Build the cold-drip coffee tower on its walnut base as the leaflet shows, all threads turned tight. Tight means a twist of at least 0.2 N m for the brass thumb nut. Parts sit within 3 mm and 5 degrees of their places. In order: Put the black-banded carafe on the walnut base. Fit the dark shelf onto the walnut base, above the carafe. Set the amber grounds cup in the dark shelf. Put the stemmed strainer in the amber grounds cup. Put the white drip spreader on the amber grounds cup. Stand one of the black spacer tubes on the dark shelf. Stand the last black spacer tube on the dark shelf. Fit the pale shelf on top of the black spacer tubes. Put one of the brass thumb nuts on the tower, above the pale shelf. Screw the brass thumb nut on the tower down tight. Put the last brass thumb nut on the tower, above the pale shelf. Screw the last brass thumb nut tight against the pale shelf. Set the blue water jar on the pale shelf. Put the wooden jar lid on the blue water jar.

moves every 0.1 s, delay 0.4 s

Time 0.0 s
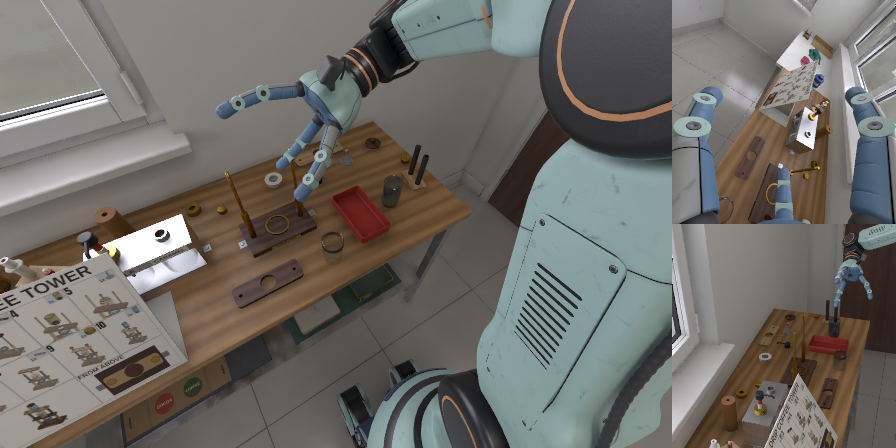C554 R478572330426544449442498581142t500418647i571541647m429541647e540511282

hold
B500501500
B501503501
B501506501
B502510501
B502513502
B503516503
B504518503
B504521503
B504523504
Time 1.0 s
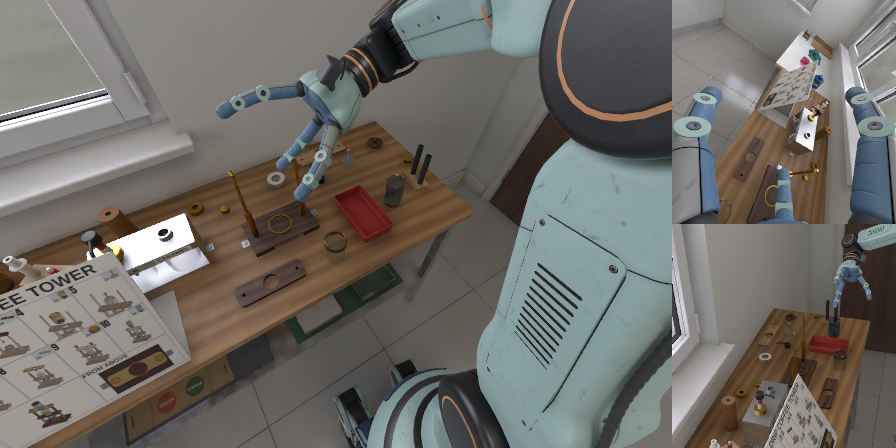C554 R478572330426544449442498581142t500418647i571541647m429541647e540511282

B505526505
B505529505
B505531505
B506532505
B507534505
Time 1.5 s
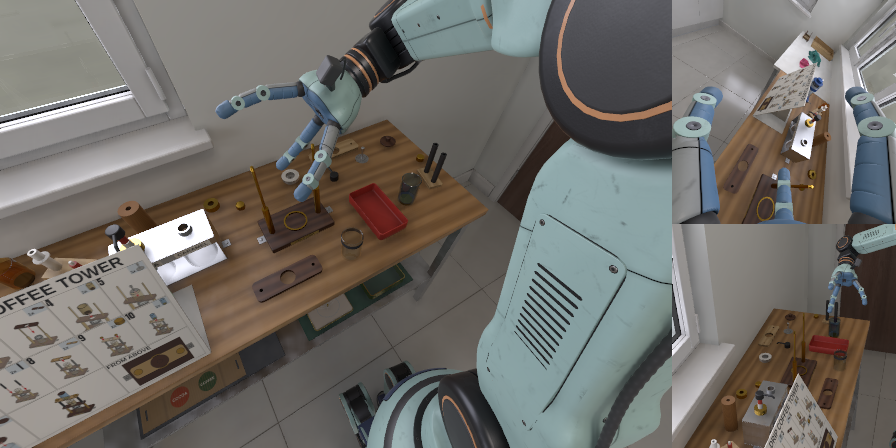C554 R478571330426544449442498581142t500418647i571541647m429541647e538511282

B507535506
B507536506
B507538506
B507539507
B507539507
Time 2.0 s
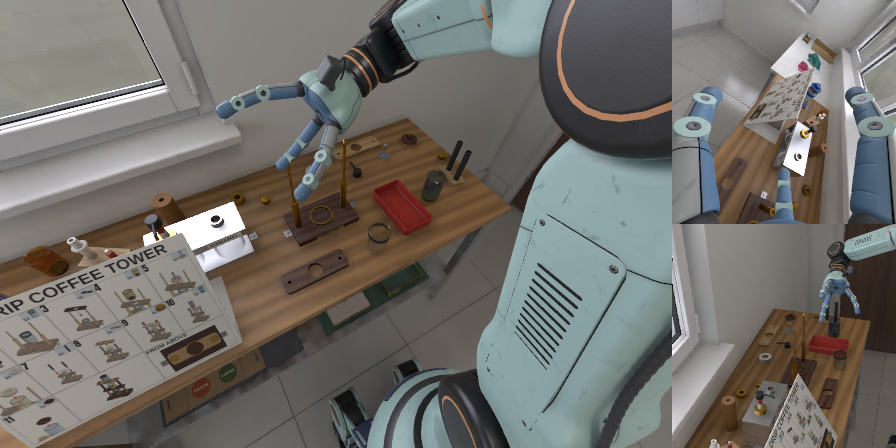C554 R478571330426544449442498581142t500418647i571541647m429541647e540511282

B507539506
B507539506
B507539507
B507538507
B507537506
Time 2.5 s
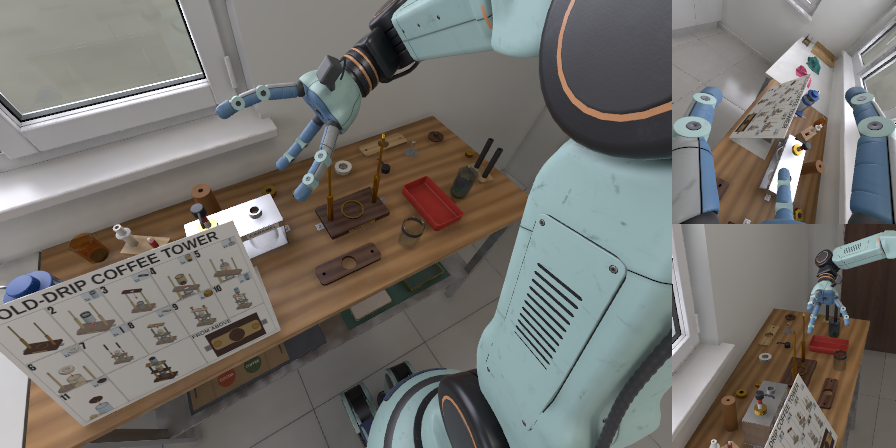C554 R478572330426544449442498581142t500418647i571541647m429541647e538511281

B507535505
B506535506
B506534506
B506532505
B506530505
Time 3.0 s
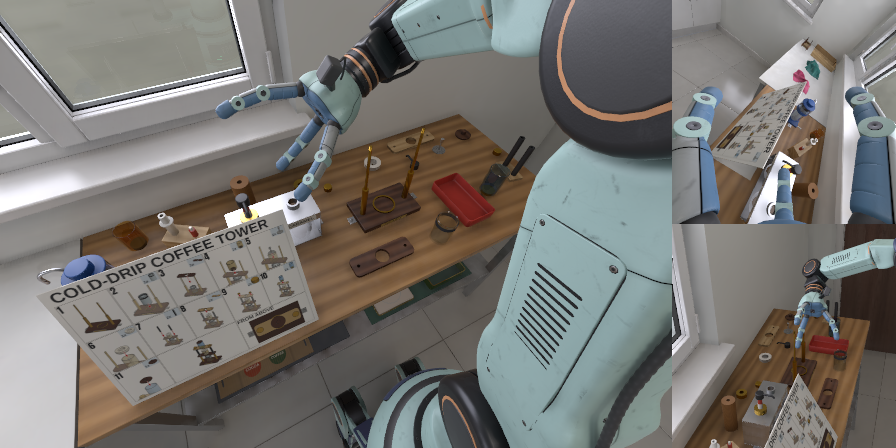C554 R478572330426544449442498581142t500418647i571541647m429541647e540511282

B505527505
B504525504
B504522503
B504520503
B503517503
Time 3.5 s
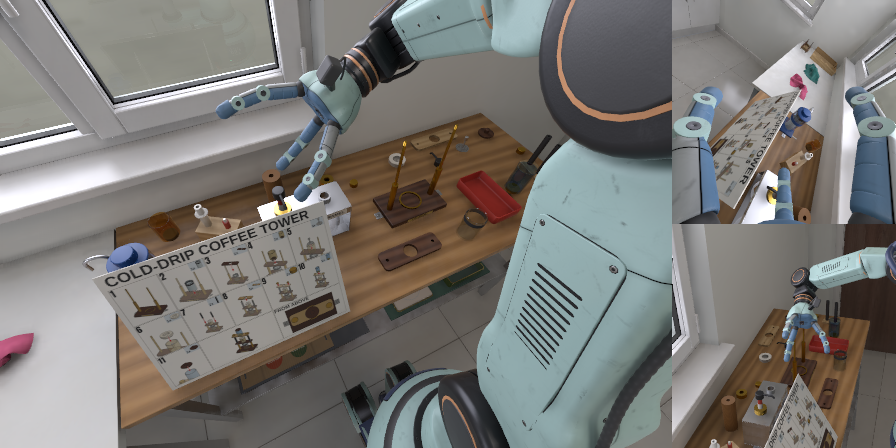C554 R478572330426544449442498581142t500418647i571541647m429541647e539511282

B503514503
B502511502
B501508501
B501505501
hold
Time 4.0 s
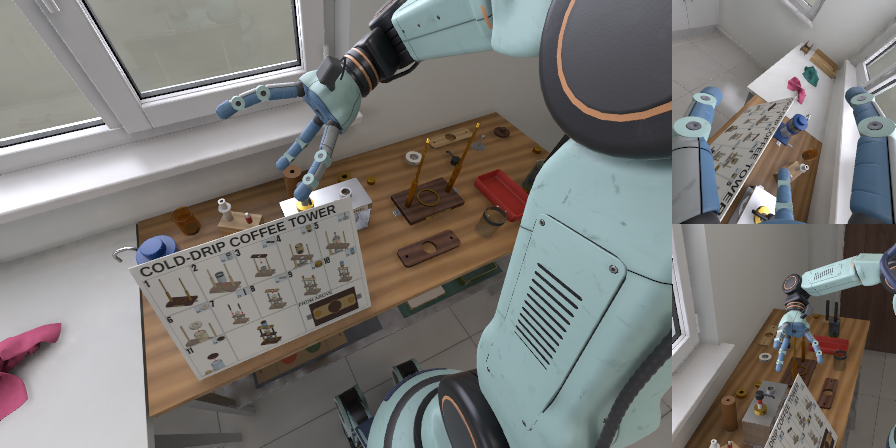C554 R478572330426544449442498581142t500418647i571541647m429541647e541511282

hold
hold
hold
hold
hold
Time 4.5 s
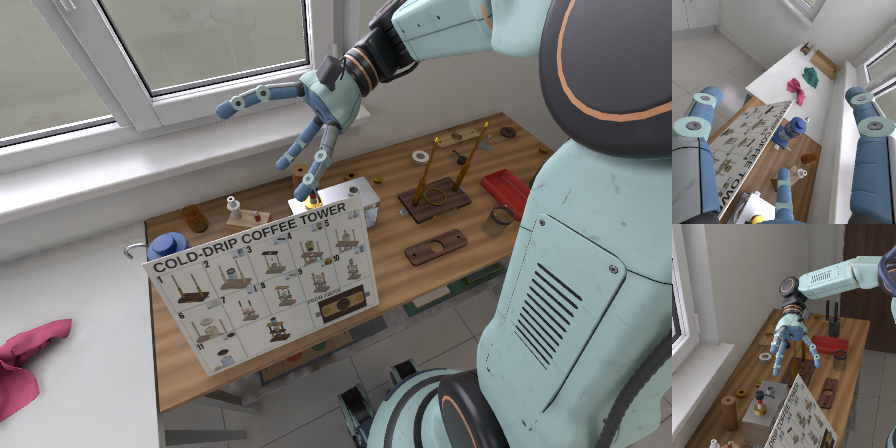C554 R478572330426544449442498581142t500418647i571541647m429541647e540511282

hold
R509504502504500496500t500505500i495497500m505497500
R520509505508501492500t500512500i490494500m510494500
R532514507513501488500i490494500m510494500
R542519510517501484500t500509499i491495499m509495499
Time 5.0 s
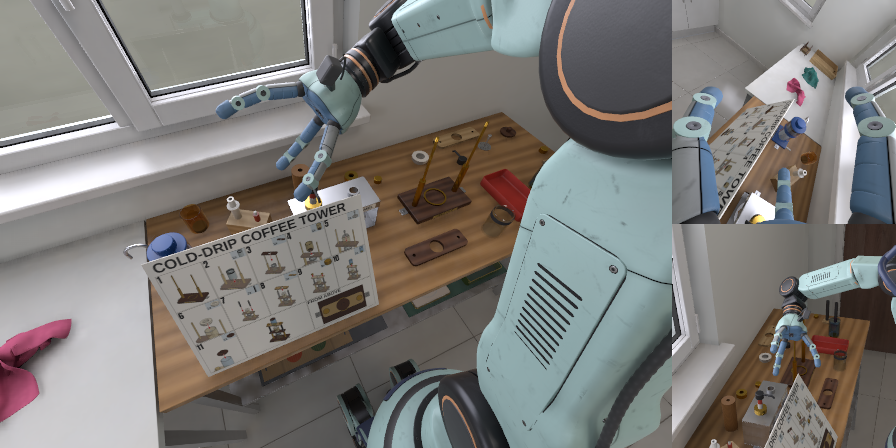C554 R478572330426544449442498581142t500418647i571541647m429541647e540511282

R549523512521501481500t500506500i491495500m509495500
R553526513522501479500t500506500i490495500m510495500
R555526513522501478500t500506500i490494500m510494500
R554526513522501478500t500507500i490494500m510494500
R555527513522500478500t500508500i492495500m508495500
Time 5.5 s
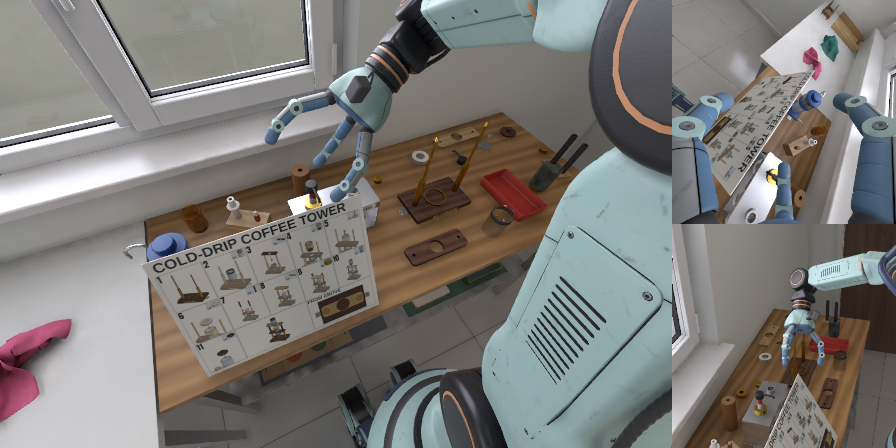C554 R494579334437568462442492581119t500432647i558533647m442533647e542509276

R556527513521500479500t500508500i496498500m504498500
R556527514520500479500t500508500i497498500m503498500
R555527514519499480500t500501500i499499500m501499500
R556526515516498482500t500505500i487492498m513492498
R555526515513497485500t500503500i499500500m501500500
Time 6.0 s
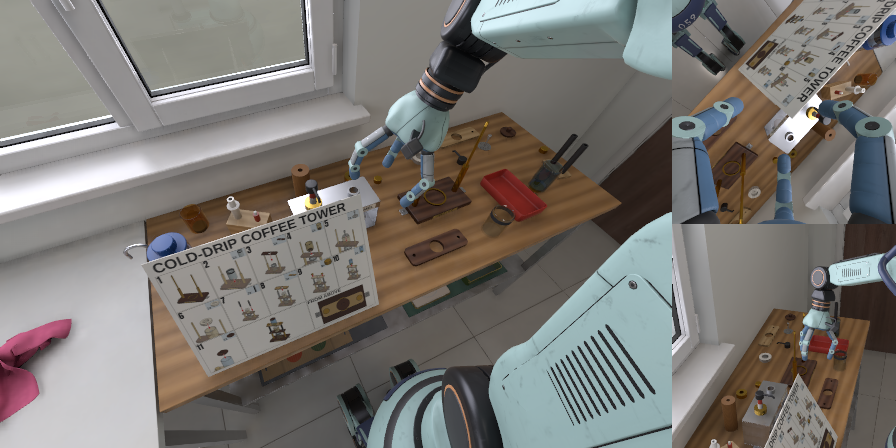C554 R525595342469595497438482576091t500442647i544526647m456525647e544506262

R555527517508496490500t500505500
R556527517503495493500t500502500
R556529517502495495500
R556531517502496495500
R555533516502497495500
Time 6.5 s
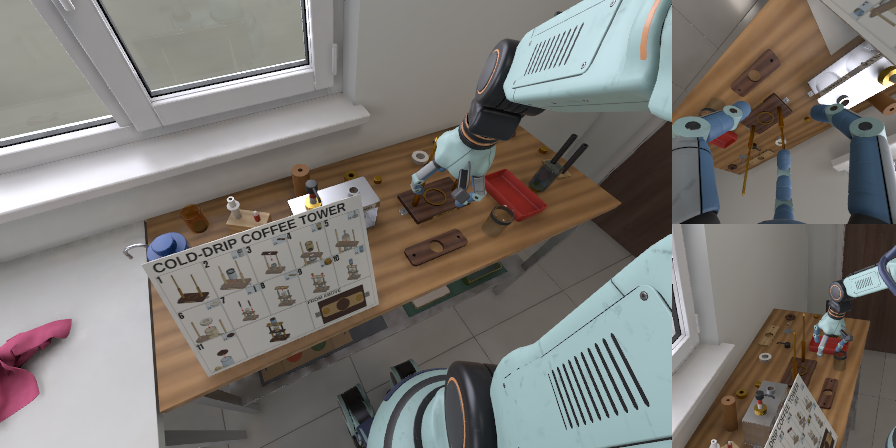C554 R559610352498597525429481567078t500450647i539523647m461523647e543506262

R553534515503498495500
R552534514503498495500
R551534513503498496500
R545531512503499496500
R537528511503499496500
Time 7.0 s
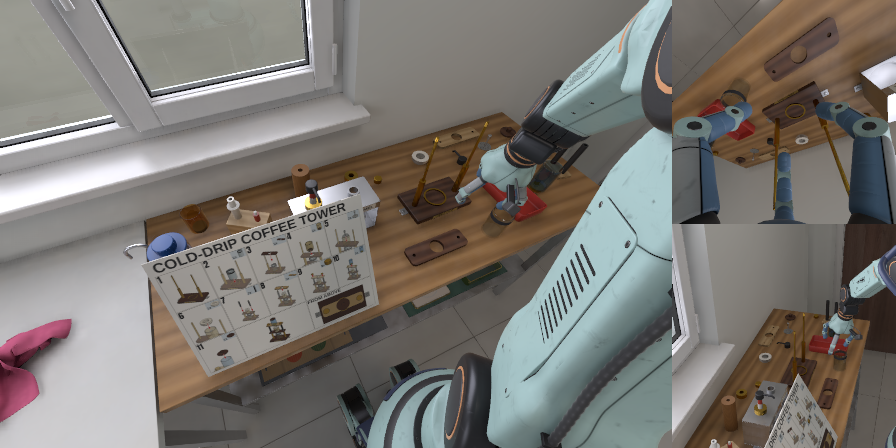C554 R587626359503596528423485562082t500451647i542524647m458524647e550510279

R528524509502499497500
R523522507501499498500
R516520506
R509518504501500499500
R504510503
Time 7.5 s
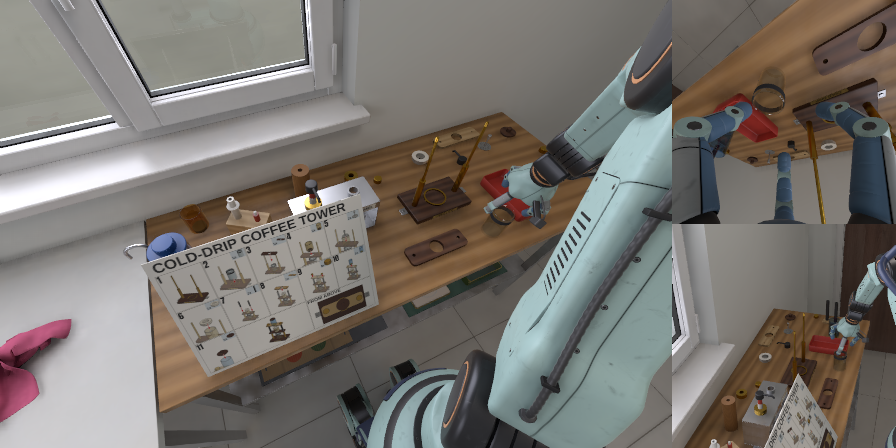C554 R610642366508594532420487558082t500451647i542524647m458524647e565519297

hold
R499500500
hold
hold
hold
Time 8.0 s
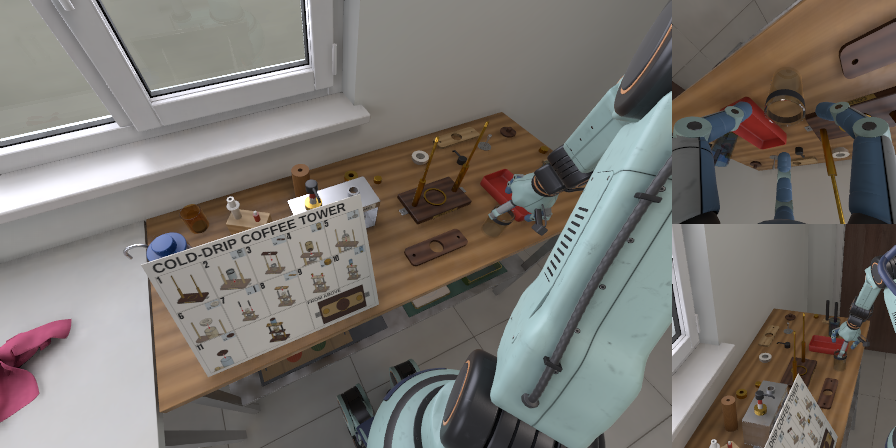C554 R617650368510594533419488558082t500451647i542524647m458524647e572525304

hold
R500509501
R501518503
R502523505
R502525505t500505500i496497500m504497500
R501522504
R501517503t500505500i496497500m504497500
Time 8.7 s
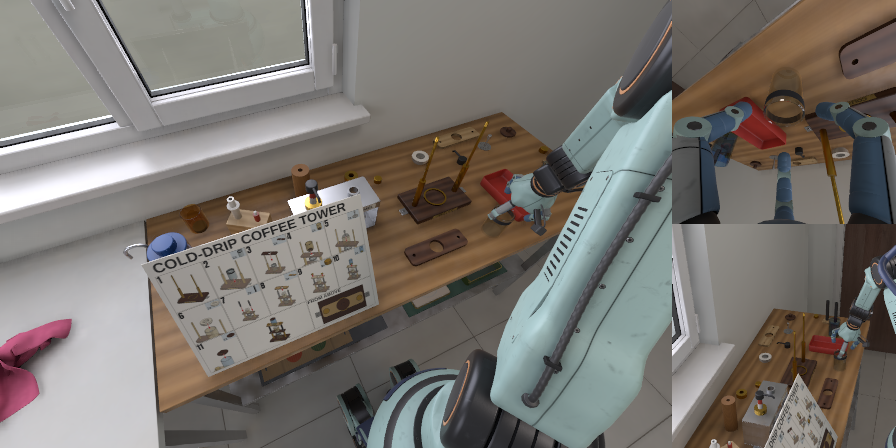C554 R617652368510594533419488557082t500451647i542524647m458524647e573526305

R501509501t500505500i496497500m505497500
Rt500502500i498499500m502499500
Rt500506499i492496499m508496499
Rt500502499i497499499m503499499
Rt500507499i492496498m508495498
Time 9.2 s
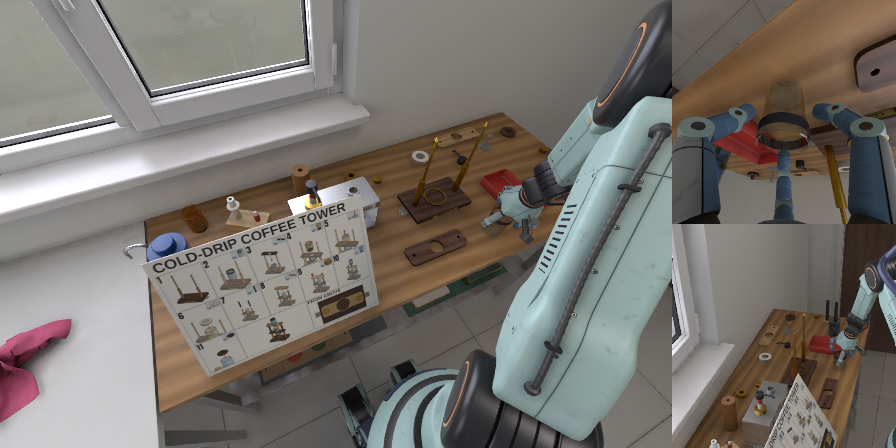C554 R617664370510594533419488558072t500456647i538522647m462522647e577534312

Rt500509500i492496500m508496500
Rt500511501i500500501m500500501
Rt500501500i496498500m504498500
Rt500505497i489493496m511493496
Rt500510496i482488493m518488493
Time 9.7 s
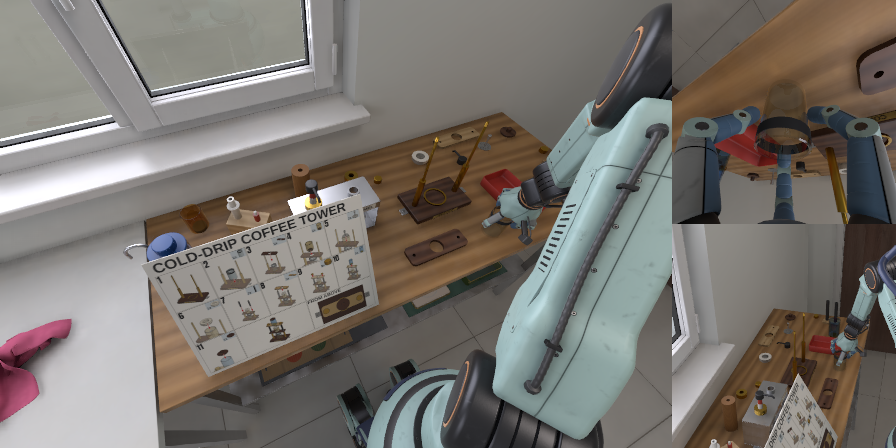C554 R617664370510594533419488558058t500463646i532518646m468518646e577534312

Rt500511496i484490494m517490494
Rm516492495
Rm515492495
R500500501
hold
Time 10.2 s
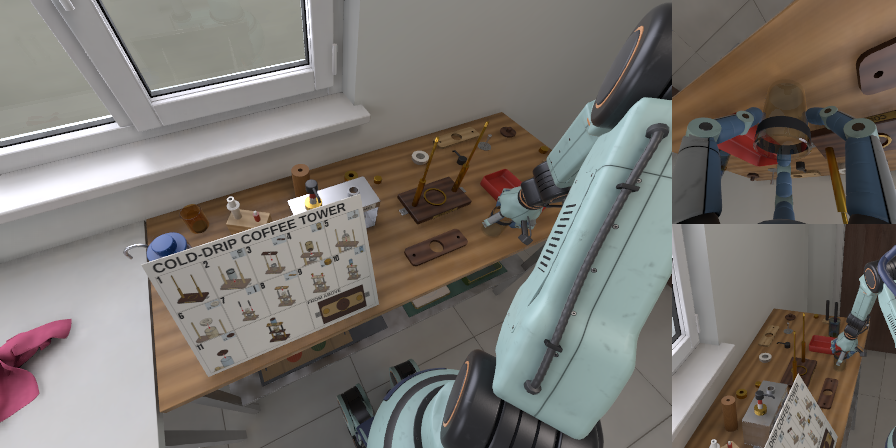C554 R617664370510594533419488558055t500464646i531518646m470517646e577534312

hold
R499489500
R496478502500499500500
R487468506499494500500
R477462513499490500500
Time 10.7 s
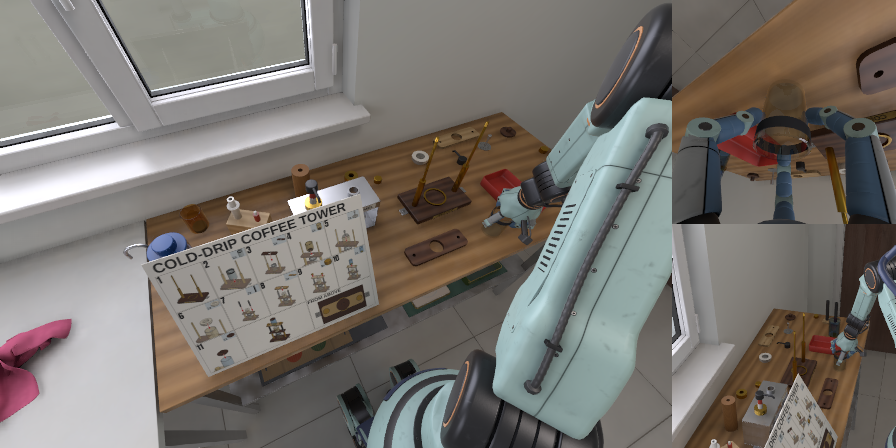C554 R617664370510594533419488558055t500464646i531518646m470517646e577534312

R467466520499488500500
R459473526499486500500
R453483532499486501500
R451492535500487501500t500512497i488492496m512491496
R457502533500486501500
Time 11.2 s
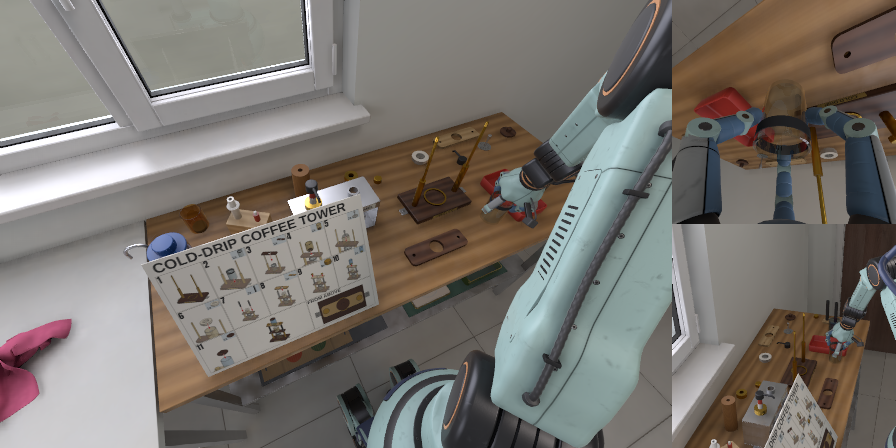C554 R608648376506594533413489547055t500464646i531518646m470517646e569526306

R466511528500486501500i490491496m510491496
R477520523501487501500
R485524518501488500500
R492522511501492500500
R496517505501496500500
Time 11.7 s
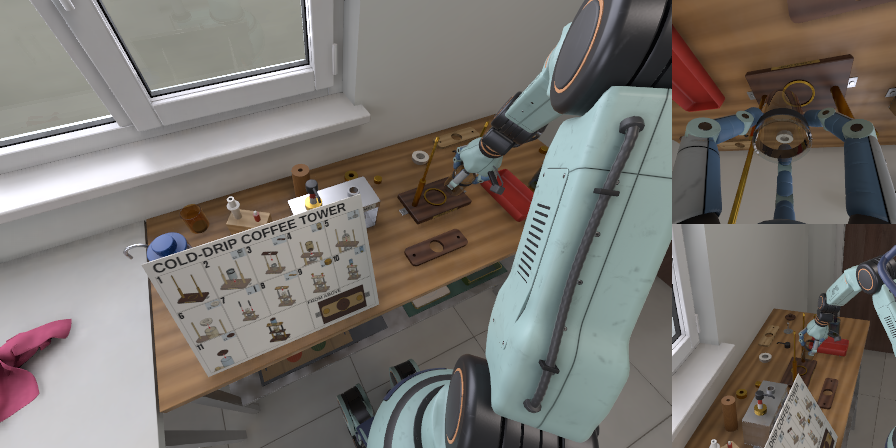C554 R584646393496595532403489523052t500464646i528517645m473517645e561529312

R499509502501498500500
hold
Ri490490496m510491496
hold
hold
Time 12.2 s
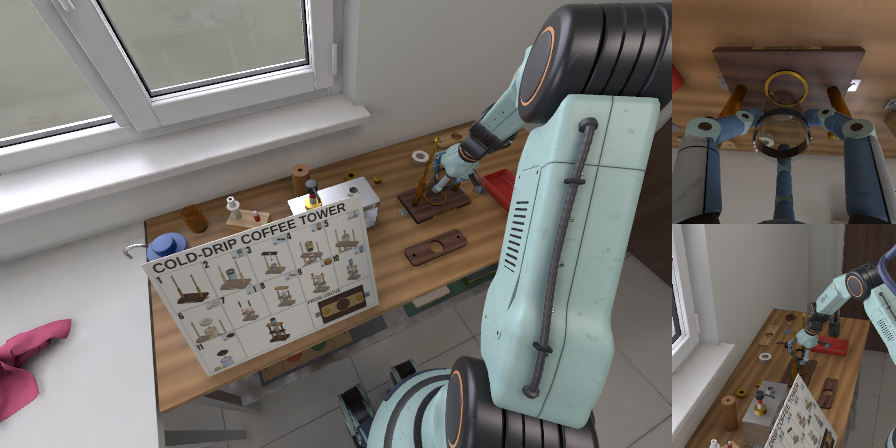C554 R580656399492594532401489510052t500464646i528517645m472516645e562535318

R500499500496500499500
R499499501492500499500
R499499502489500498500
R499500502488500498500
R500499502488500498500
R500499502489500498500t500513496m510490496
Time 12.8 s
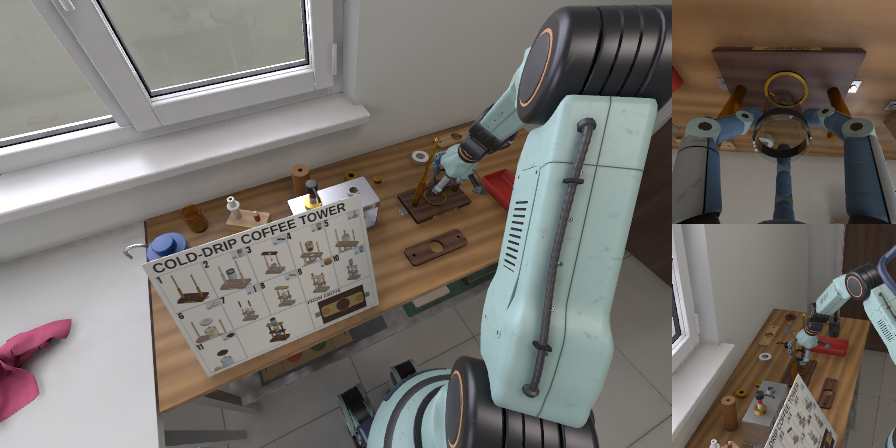C554 R580656399492595530401489510052t500463646i529516645m472516645e562536319

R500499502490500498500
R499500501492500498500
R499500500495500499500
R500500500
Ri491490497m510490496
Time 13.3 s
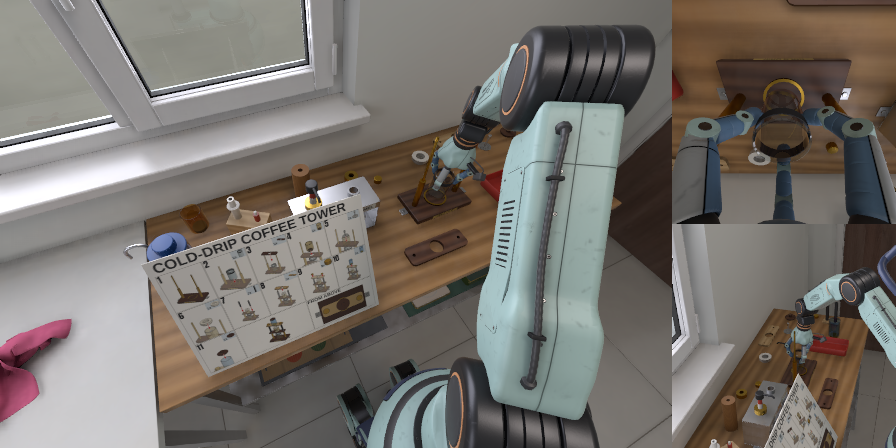C554 R579655399496600508401495512052t500463646i529516645m472515645e561544325

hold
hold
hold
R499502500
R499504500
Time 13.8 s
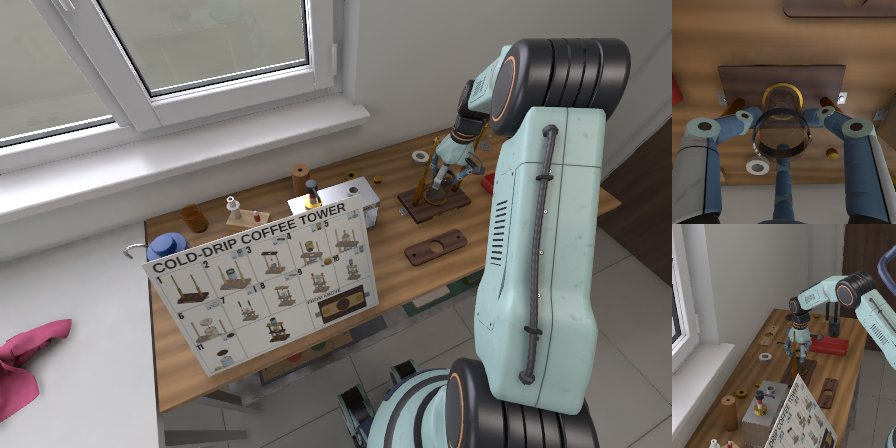C554 R579655399497600501401497512052t500463646i529516645m472515645e561545327

R500504500
R500504500m508490496
R500505500
R500505500
R500504500
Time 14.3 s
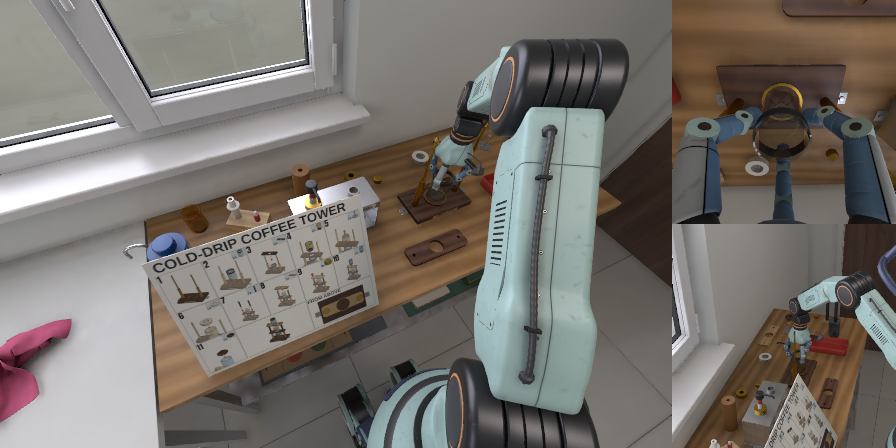C554 R579656399497600501401497512052t500463646i529515646m472515645e561546327

R500504499
R500504499
R500499500
hold
hold
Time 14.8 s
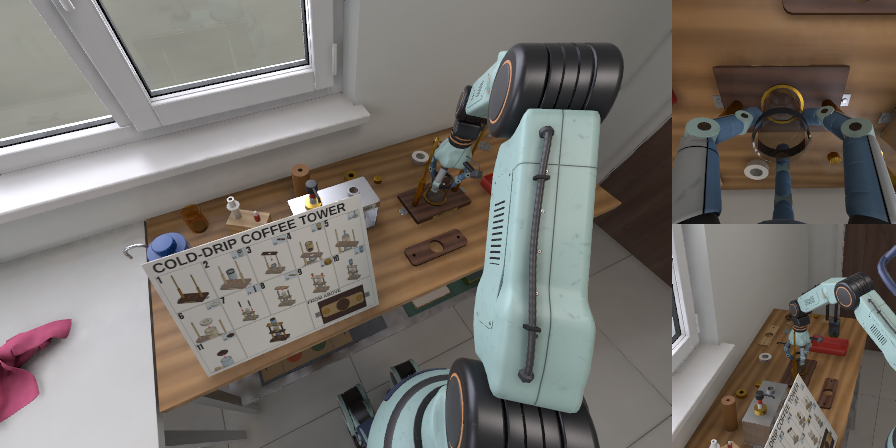C554 R579659399497600501401497512052t500463646i529515646m472514645e561547328

hold
hold
hold
R500498500
R500496500
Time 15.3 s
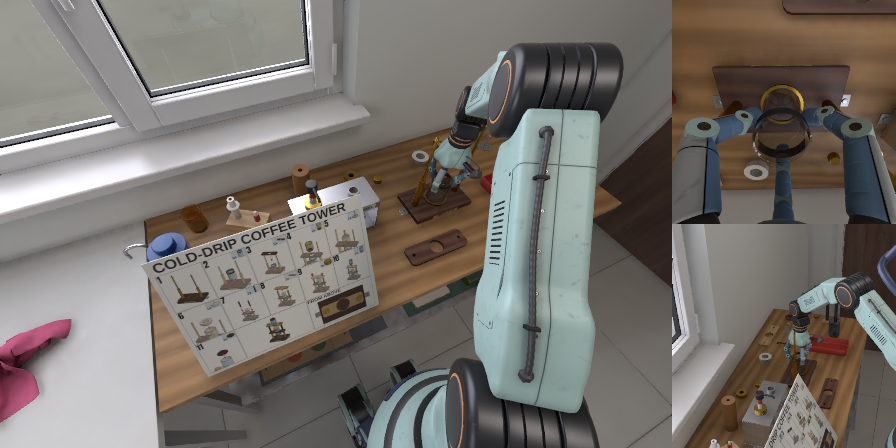C554 R579659399497600502401497512052t500463646i529515646m472515645e561547328

hold
hold
Ri492490496m508491497
hold
hold
R500500500500500501500
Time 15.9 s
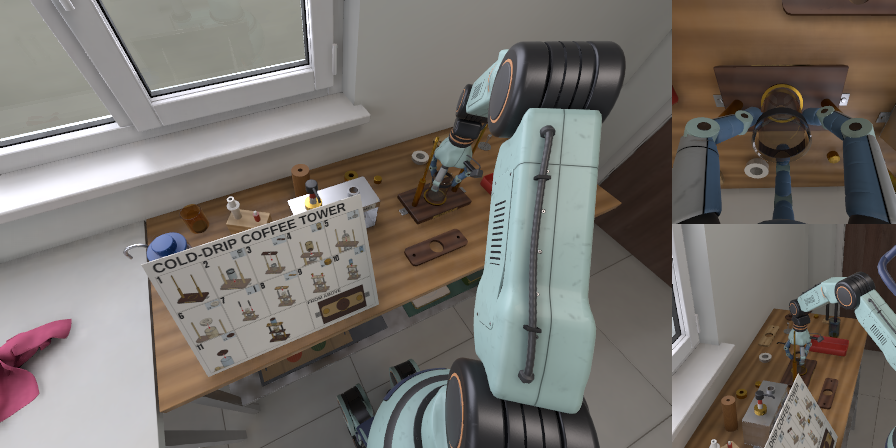C554 R579658399497600502401497512052t500463646i529515646m472515646e561546328

R499501500
R499503500500500501500
R500504500
R500505500
R500505500
R500503500
R500500500
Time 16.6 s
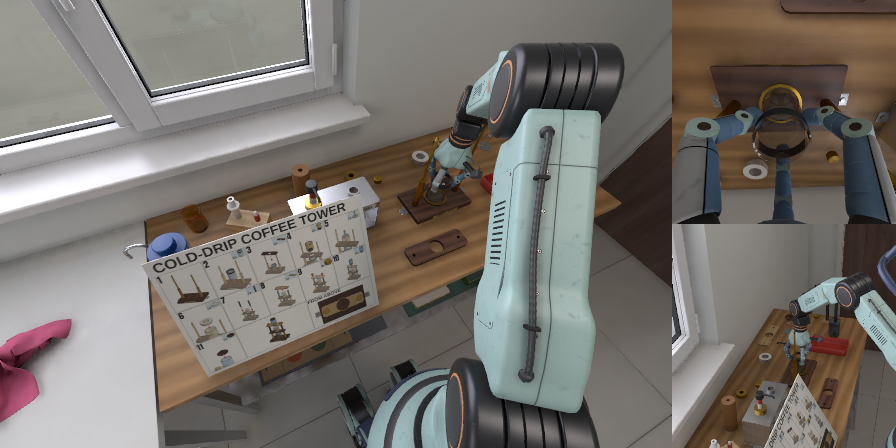C554 R579659399496600501401496512052t500463646i529515646m472515646e562547328

hold
R500500500
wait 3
Rt500509498i495493498m505493498
Rt500503500i499498500m501498500
Rt500499500i501501500m499501500
Rt500497500i503502500m497502500
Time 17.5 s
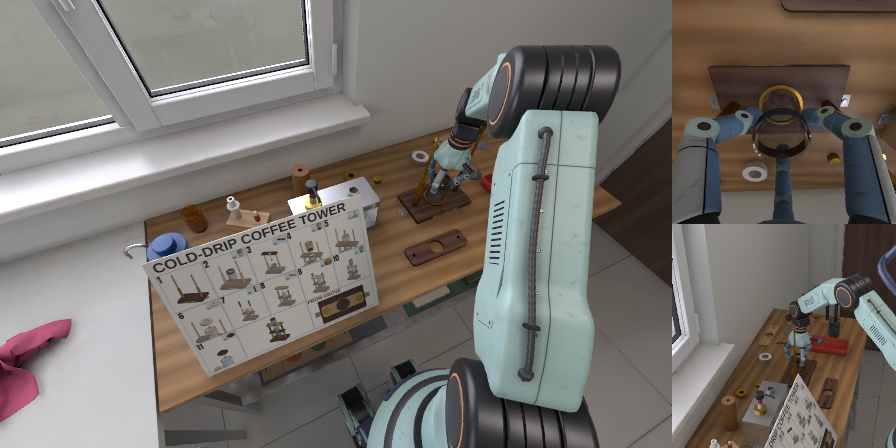C554 R579660399496600501401496512052t500463646i529515646m471515646e562548328

Rt500495500i506503500m494503500
Rt500491500i510506500m490506500
Rt500495500i507505500m492506500
Rt500498500
hold
Ri501501501m500501501
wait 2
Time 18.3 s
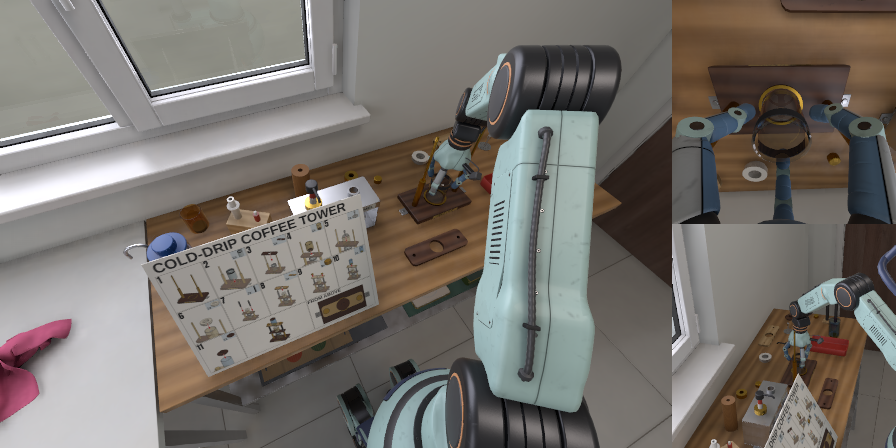C554 R579660399496600502401496512072t500454646i537521646m462520646e562548328

R500488500
R500476499t500494500i505503500m495503500
R502469495502505499500t500487500i511506500m489506500
R504468490505511498500
R506470482507517498500t500493500
R506476475509523499500
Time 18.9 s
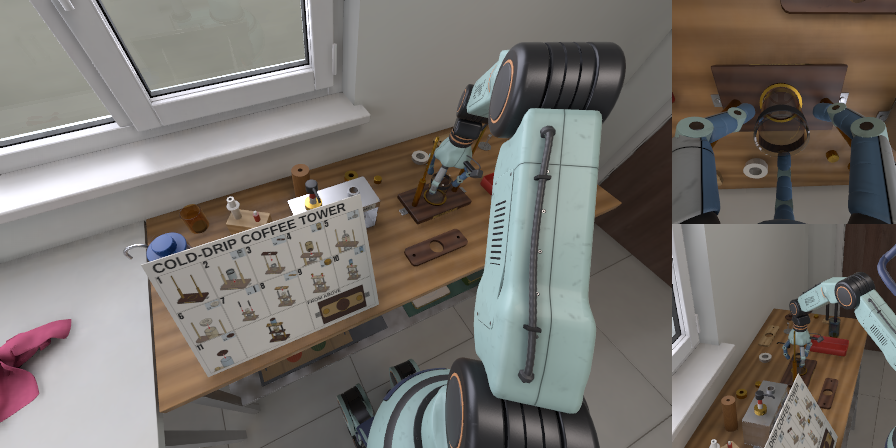C554 R579656399496600502401496512075t500455646i539523647m461523647e561547328

R503488469507527500500
R499500463504529502500
R492516457500530504500
R487528452497531505500
R484538455493529504500
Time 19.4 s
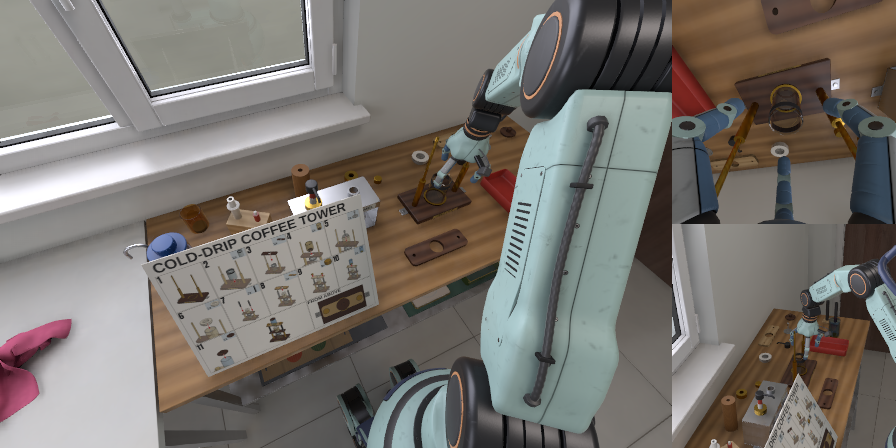C554 R581641389501599515411494546099t500442646i550528647m451529647e558528312

R484544460491526504500
R487543471491519503500
R490538480492513502500
R494529489495507501500
R497522495498503501500
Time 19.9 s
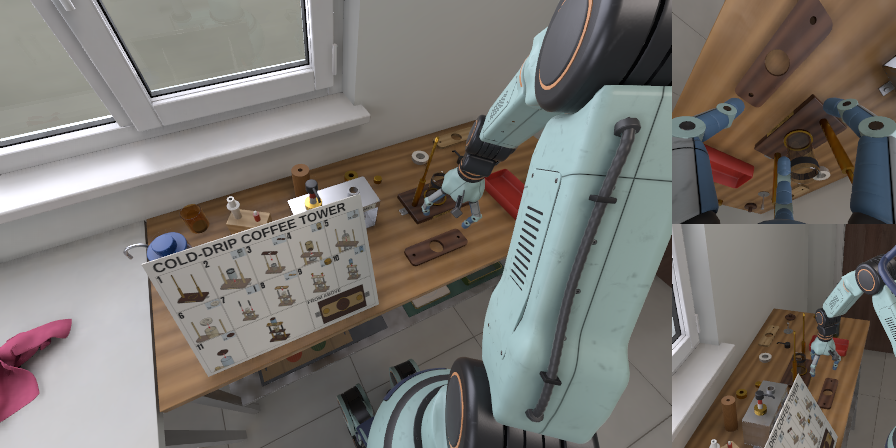C554 R575657365501600508449494586099t500442646i550529647m450529647e556526309

R499512498
hold
hold
hold
hold
